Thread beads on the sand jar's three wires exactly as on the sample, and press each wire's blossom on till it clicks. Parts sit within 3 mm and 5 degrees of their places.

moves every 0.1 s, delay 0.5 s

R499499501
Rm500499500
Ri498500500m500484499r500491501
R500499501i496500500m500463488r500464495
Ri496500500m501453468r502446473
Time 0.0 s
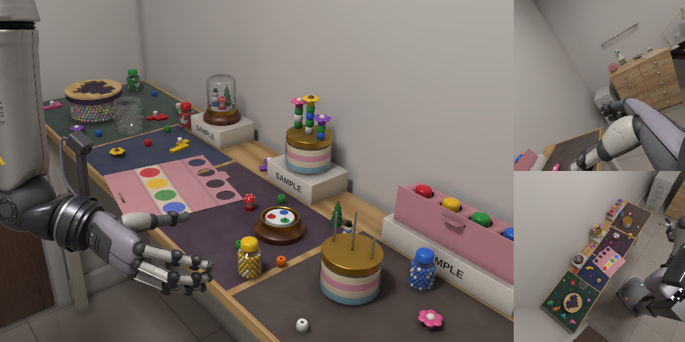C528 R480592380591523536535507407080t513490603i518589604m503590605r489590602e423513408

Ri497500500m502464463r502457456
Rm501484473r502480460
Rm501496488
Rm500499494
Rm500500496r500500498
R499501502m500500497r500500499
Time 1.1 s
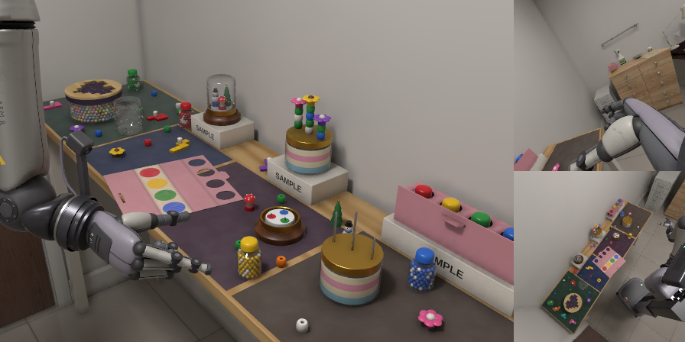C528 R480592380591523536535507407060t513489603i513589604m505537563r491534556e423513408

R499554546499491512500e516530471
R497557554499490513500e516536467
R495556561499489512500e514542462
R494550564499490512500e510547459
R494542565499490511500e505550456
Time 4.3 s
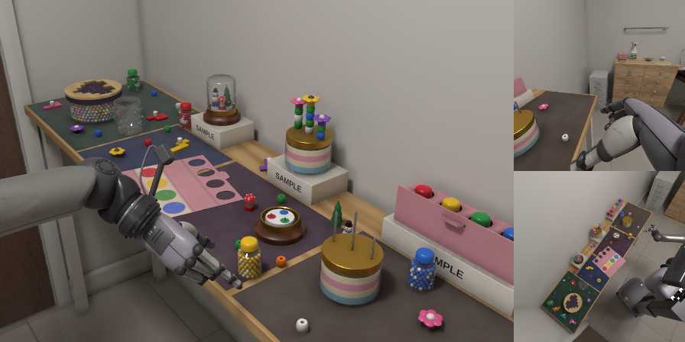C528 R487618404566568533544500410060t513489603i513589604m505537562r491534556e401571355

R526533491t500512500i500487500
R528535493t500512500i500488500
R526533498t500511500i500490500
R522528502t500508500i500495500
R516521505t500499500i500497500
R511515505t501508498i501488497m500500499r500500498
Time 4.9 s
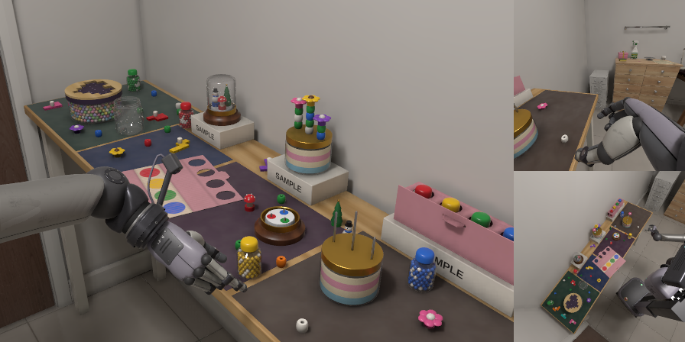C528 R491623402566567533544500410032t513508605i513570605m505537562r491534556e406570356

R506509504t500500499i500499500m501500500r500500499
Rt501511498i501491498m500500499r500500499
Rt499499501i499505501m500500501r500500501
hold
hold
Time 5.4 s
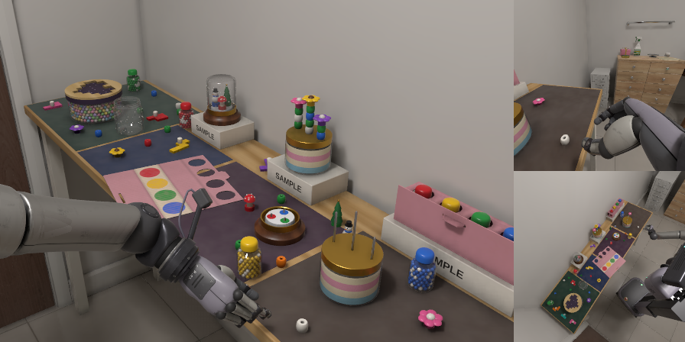C528 R500634401566568533544500410016t513519605i513559605m505537562r491534556e416568362

hold
Rt500499500
hold
hold
hold
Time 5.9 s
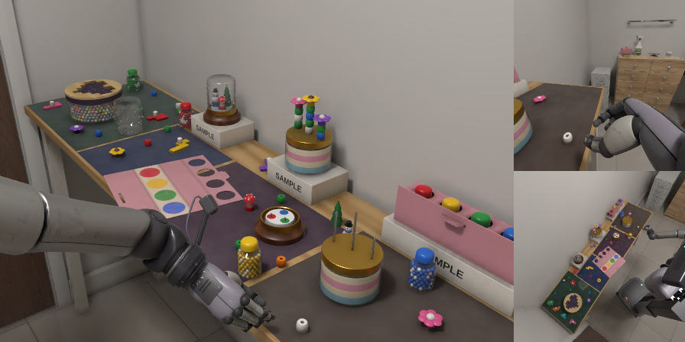C528 R501637402566568533544500410010t513523604i513555605m505537562r491534555e419567364

hold
hold
R499498501
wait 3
R504503503
R509508506
R516514509
R520518512
R523521513
R524522513
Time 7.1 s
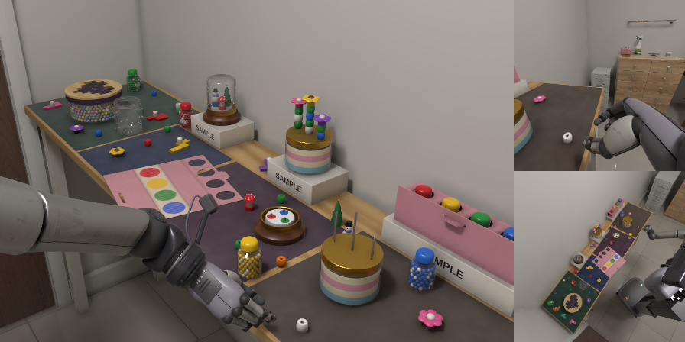C528 R501636402566568533544500410013t513521604i513557605m505537563r491534556e419567364

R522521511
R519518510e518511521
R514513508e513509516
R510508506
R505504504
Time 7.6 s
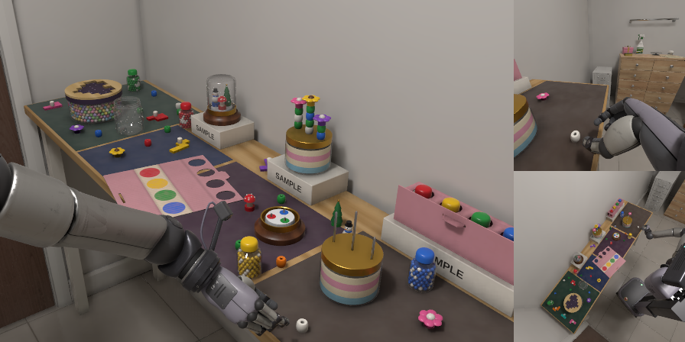C528 R508642406566568533544500410013t513521604i513557605m505537563r491534556e429568372

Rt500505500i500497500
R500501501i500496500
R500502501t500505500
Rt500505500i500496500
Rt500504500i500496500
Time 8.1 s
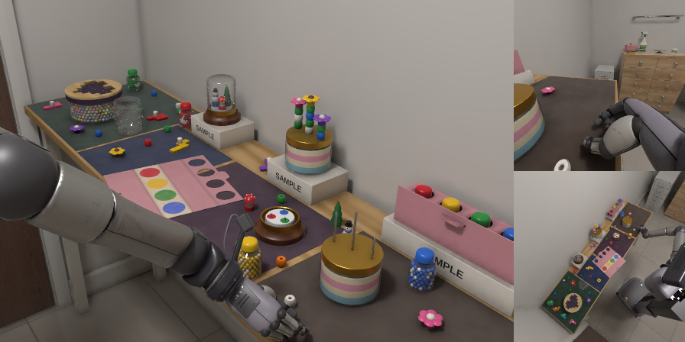C528 R514649409566568533544500410013t513521604i513557605m505537563r491534556e434570378

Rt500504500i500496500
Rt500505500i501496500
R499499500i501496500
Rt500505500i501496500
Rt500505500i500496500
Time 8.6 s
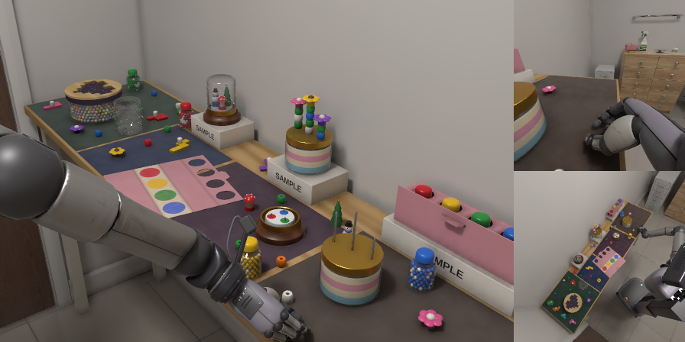C528 R515650409566568533544500410005t513527605i513553605m505537563r491534556e435571380

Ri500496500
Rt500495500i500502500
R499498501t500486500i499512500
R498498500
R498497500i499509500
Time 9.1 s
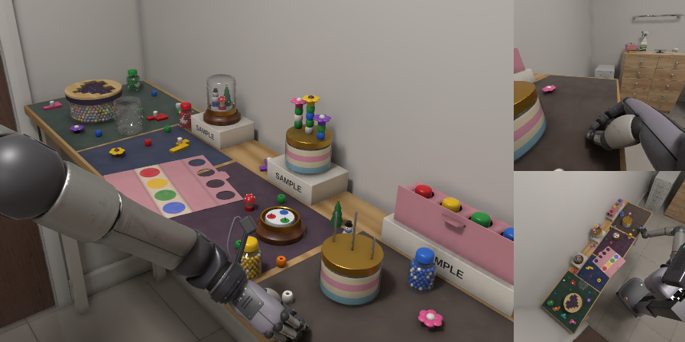C528 R515650409566568533544500410000t513534605i514547605m505537563r491534556e435571380

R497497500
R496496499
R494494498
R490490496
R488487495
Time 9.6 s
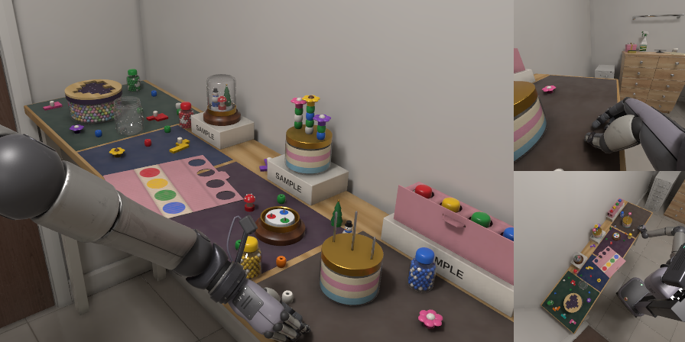C528 R515649409566568533544500410010t513524605i513556606m505537563r491534556e435571379

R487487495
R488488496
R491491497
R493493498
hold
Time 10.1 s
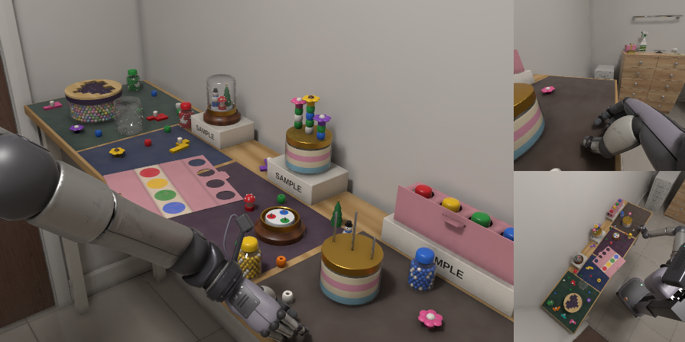C528 R513648408566568532544500410013t513521605i513557606m505537563r491534556e434570378

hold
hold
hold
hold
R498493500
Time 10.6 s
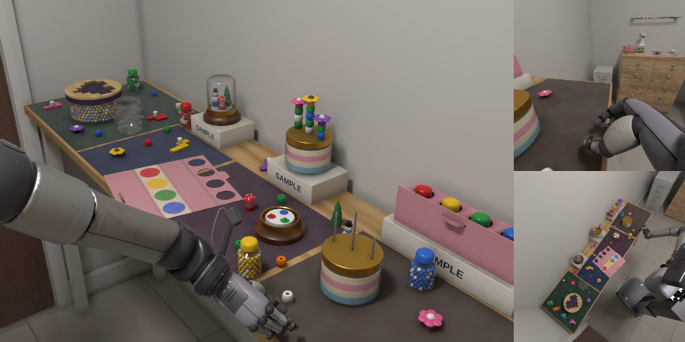C528 R509644406566568532544500410013t513521605i513557606m505537563r491534556e430568373

R496488501
R492482506500499500500
R487479513500498500500
R481483524500496500500
R478489534500494500500
R483500536500493500500
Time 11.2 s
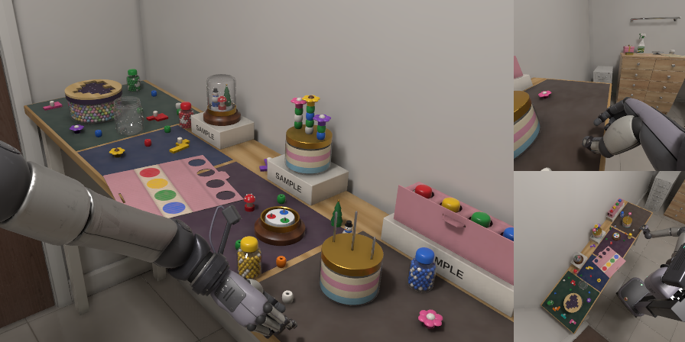C528 R509642406566568533544500410013t513521605i513557606m505537563r491534556e428568371

R492509532500494500500
R501515523
R506517515
R507514510
R506510506
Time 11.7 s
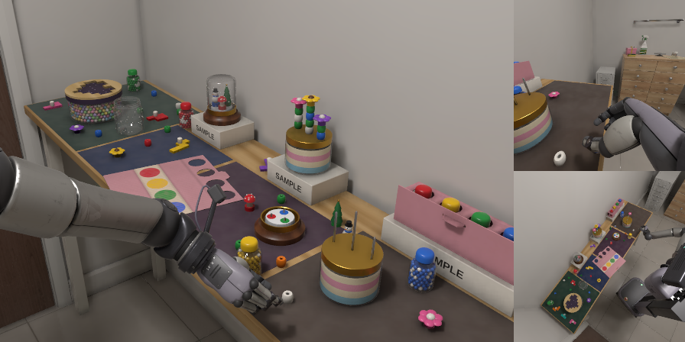C528 R503637413565568535548500412013t513521605i513557606m505537563r491534556e426566369

hold
hold
hold
hold
hold
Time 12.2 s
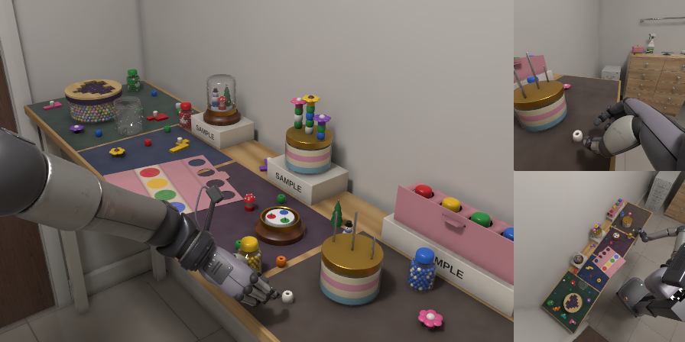C528 R503642421563568538552500414013t513521605i513557606m505537563r491534556e432567375

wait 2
R504503504
R509507506
R513512509
R514513510
R512512508
R509509506
R505506504
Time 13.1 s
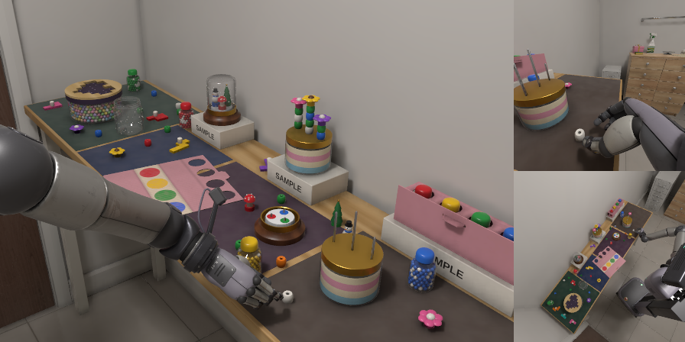C528 R504644421563568538552500414013t513521605i513557606m505537563r491534556e433568377

Rt500507500i500495500
R501502502
R500502501t500507500i500494500
Ri500496500
Rt500506498i501494498m500500499r500500499
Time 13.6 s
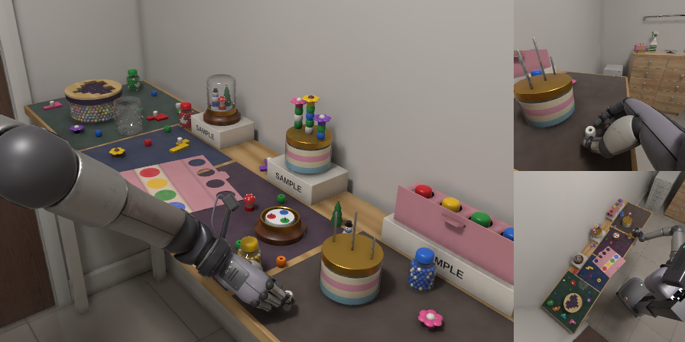C528 R509649424563568538552500414013t513521605i513557606m505537563r491534556e438570384

Rt501511496i502489496m500500497r500500498
Rt501515494i503485494r500500497
Ri502486495m500500497
Rt501515495i502486495m500500497r500500498
Rr500500498
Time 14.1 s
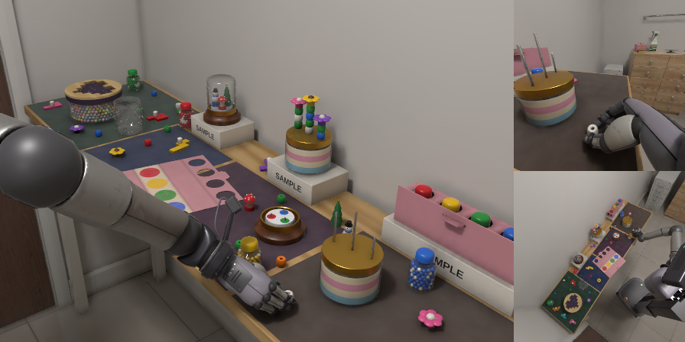C528 R510650425563568538552500414005t513527605i513553606m505537563r491534556e438570385

Rm500500497r500500498
R499498500
R498493500m500500497r500500498
R498486499e495496492
R500475499499499500500e492491487
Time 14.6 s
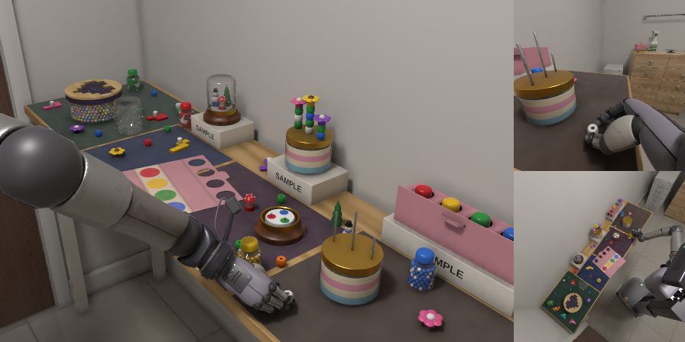C528 R510650425563568538552500414004t513528604i513552605m505537558r491534552e438571385

R504465499500497500500m500501498r500501498e489487483
R513455500500494500500e488483482
R521447501500491500500
R528442502500488500500
R532438502500486500500r500501499
R532439502500486499500
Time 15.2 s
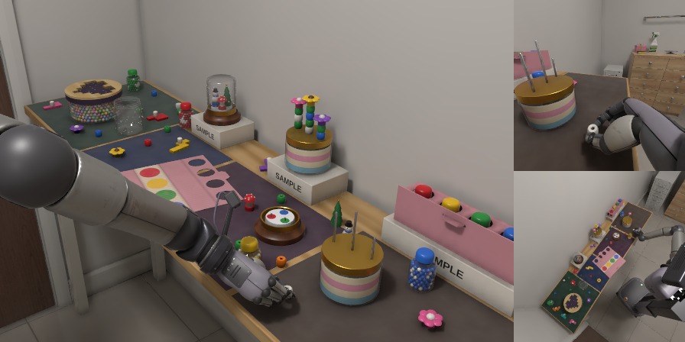C528 R510644424562568538552500415004t513528604i514552605m505537554r491534549e437568381

R531441502500487499500
R528448504500490499500
R526457505500492499500
R522473509
R519487511500497500500
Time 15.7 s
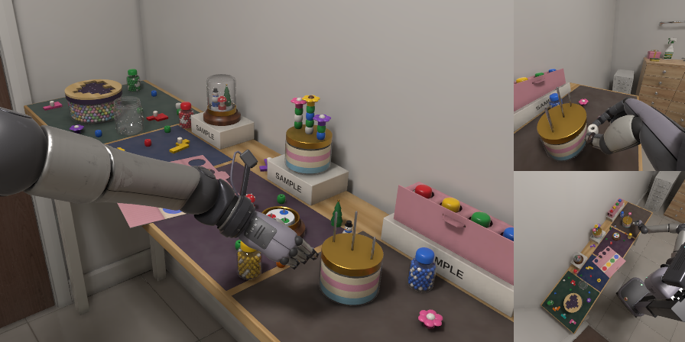C528 R519625425557568546563500422004t513528604i514552605m505538553r491535547e433562377

R514497511
R509502509
hold
hold
hold
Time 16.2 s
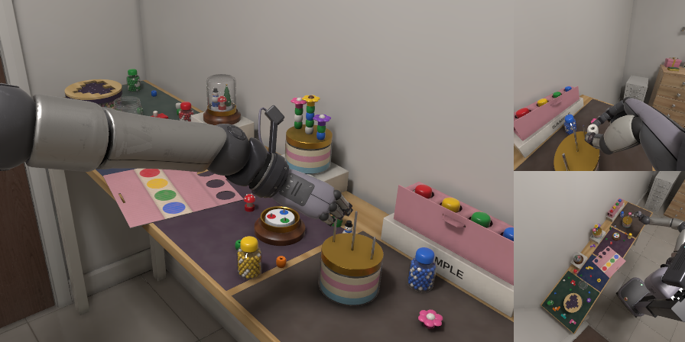C528 R529608427551568553572500430004t513528604i514552605m505538553r491536547e433555377

hold
hold
hold
hold
R504501505
R508502509
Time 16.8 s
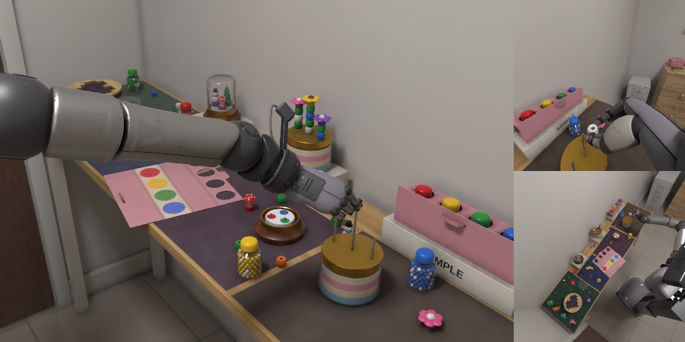C528 R532609430551568553572500431004t513528604i514552605m505538553r491536547e436554382

R511503512
R510503511t503515495r500501500
R507503508
R503504505
R501505502
R499506502
R499510501
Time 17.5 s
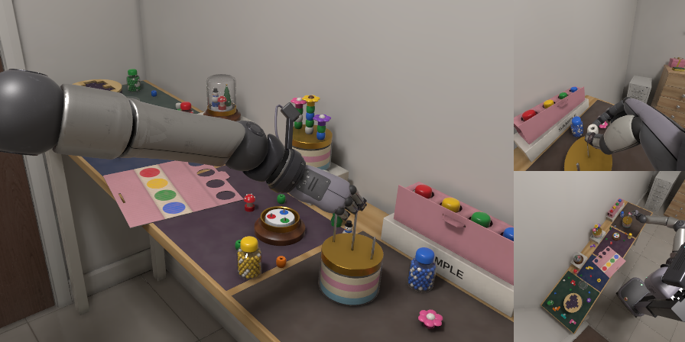C528 R535610432551568553572500431004t513528604i514552605m505538553r491536547e438554385

R499514501
R499518500
R499520501
R500522501
R500523501
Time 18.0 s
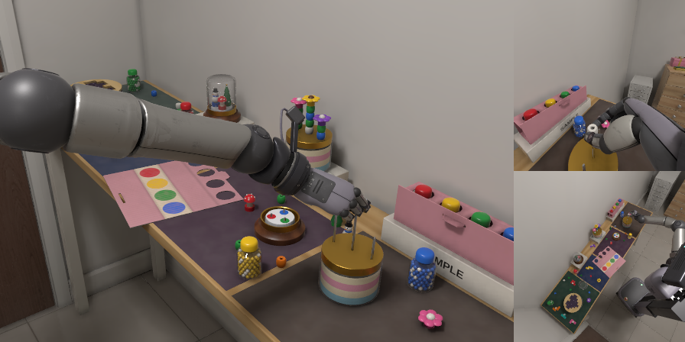C528 R536612434551568553572500431004t514528604i514552605m505538553r491537547e439555387

R501524501e503516504
R501523501
R501522501
R500520501
R501515501
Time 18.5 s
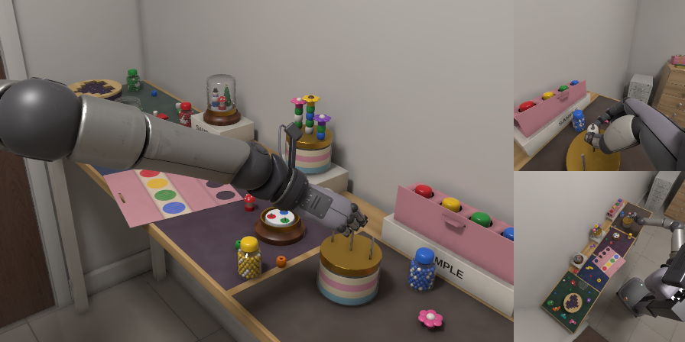C528 R536619433551568553572500431004t514528604i514552605m505538553r491537547e440558388

Rt501511497i501490497
R502505502t500504499i500497499
R501504502t500499500i500501500
Rt500498500i500503500
Rt500497500i500505501
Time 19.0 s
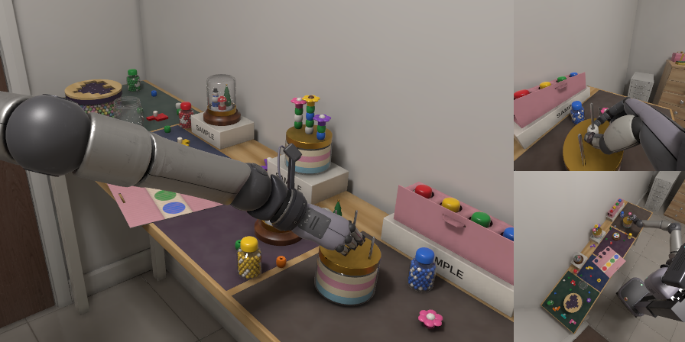C528 R536628433551568553572500431004t514528604i513552605m505538553r491537547e441563390

R499499500t500496500i500505500
Ri500503500
Ri500503500
hold
Ri500504501
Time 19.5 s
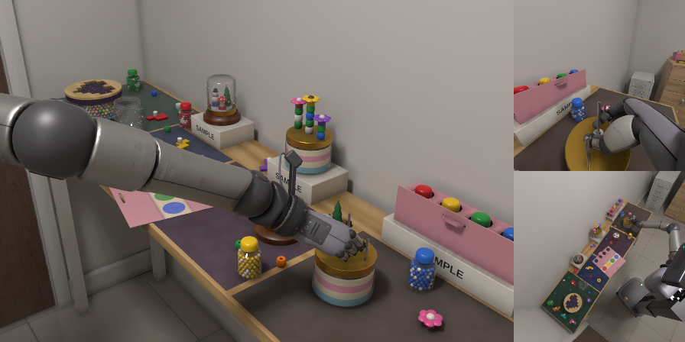C528 R536630434551568553572500431007t514526605i513553605m505538553r491537547e442565391

Ri500505501
hold
Ri500505501
Ri500506501
hold
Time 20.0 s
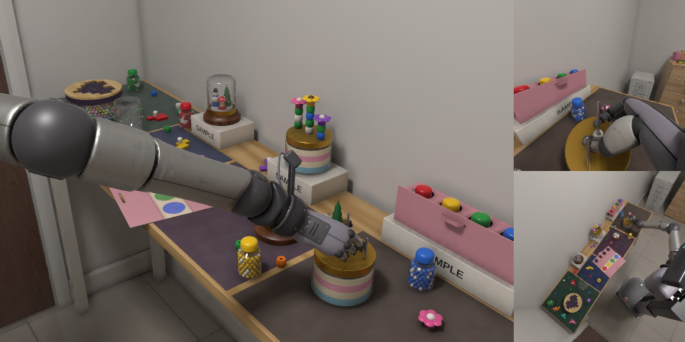C528 R536630434551568553572500431011t514522605i513554605m505538553r491537547e442565391

hold
Ri500505500
Ri500506500
hold
hold
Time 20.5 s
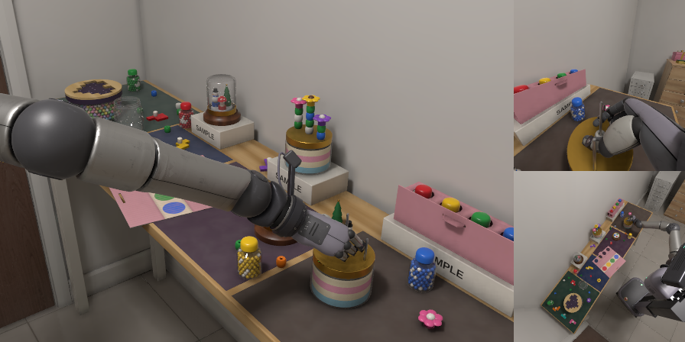C528 R536630434551568553572500431011t514522605i514555605m505538553r491537547e442565391

hold
hold
Ri499507501
Rt500498500
hold
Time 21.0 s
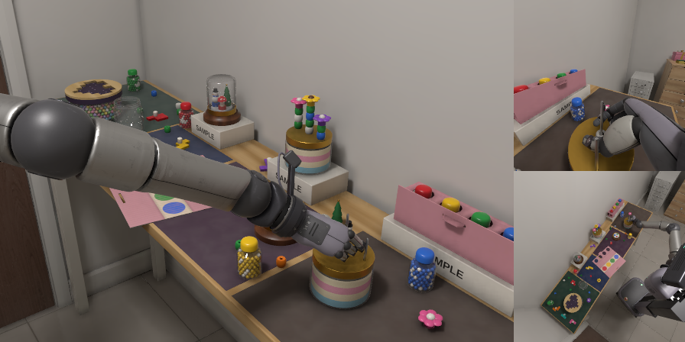C528 R536630434551568553572500431011t514523605i514555605m505538553r491537547e442565391

Ri500507501
Rt500497500
Rt500496500
hold
Rt500495500
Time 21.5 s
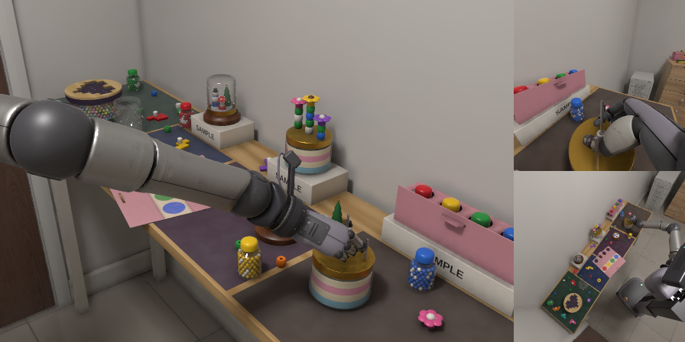C528 R536630433551568553572500431010t514524604i513556605m505538553r491537547e442565391

hold
Rt500494501
hold
Rt500493501
hold
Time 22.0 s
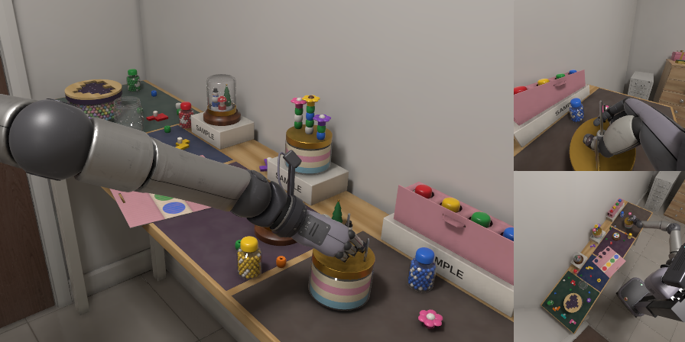C528 R536630433551568553572500431010t514524604i513556605m505538553r491537547e442565391

Ri500508501
Rt499494500
hold
Rt499493500
hold
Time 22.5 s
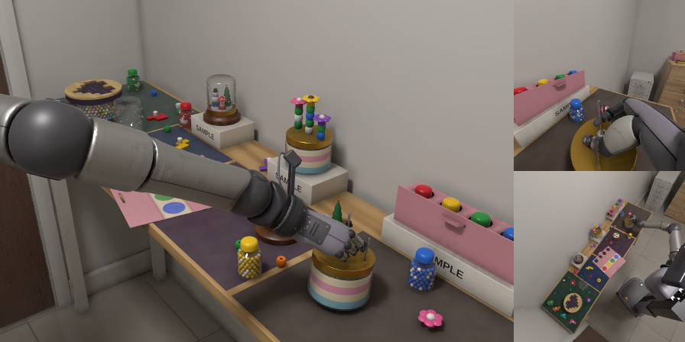C528 R536629433551568553572500431011t514523604i513556605m505538553r491537547e442565390

hold
Rt498493500
Rt498493501
hold
Ri499509500
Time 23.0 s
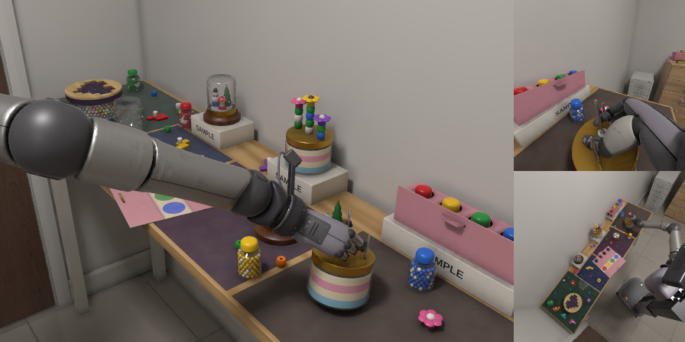C528 R536629433551568553572500431011t514523604i514556605m505538553r491537547e442565391

hold
hold
hold
hold
Ri500510501
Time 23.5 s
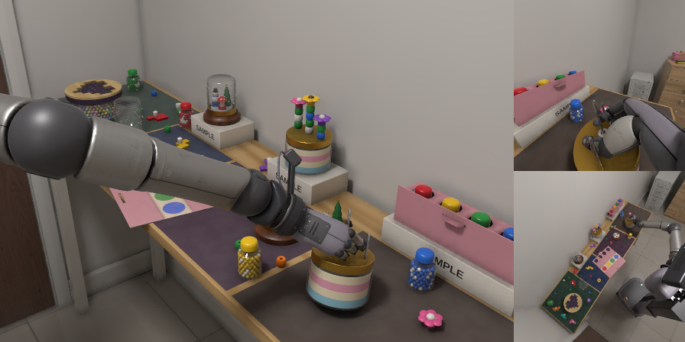C528 R536629433551568553572500431012t514522604i514555605m505538553r491537547e442565390

hold
Ri500511501
Rt500494500
hold
Ri500511502
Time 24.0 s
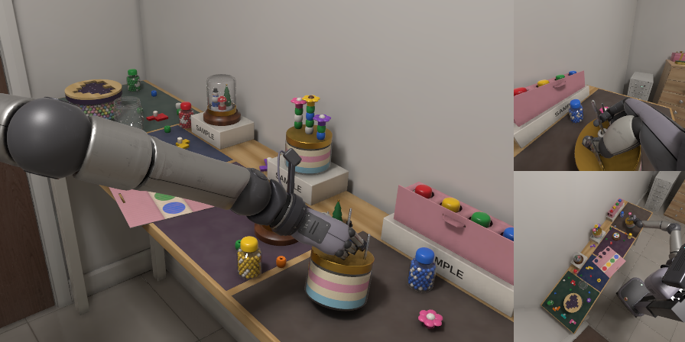C528 R536629433551568553572500431012t513522605i513555604m505538553r491537547e442564390

hold
Rt500492501
R501501503
R499495500
R497491497
